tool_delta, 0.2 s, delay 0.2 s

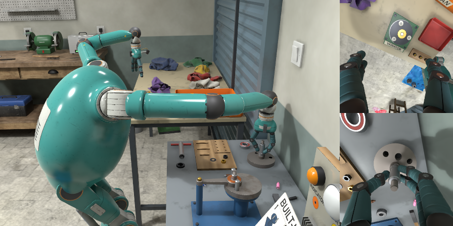R 391 662 1159, 0 100 0, 95 0 -32, 15, tips 0 -22 145, 12 11 147, -12 9 147. L -208 473 1810, 1 100 0, 39 0 -92, 126, tips 0 75 145, 12 -74 147, -12 -74 147. Base. Camera 726, -1 38 92, 100 2 0

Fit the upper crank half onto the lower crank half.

R501499497500500500485t500526488i500479489m500482491 L500500500 B500500500
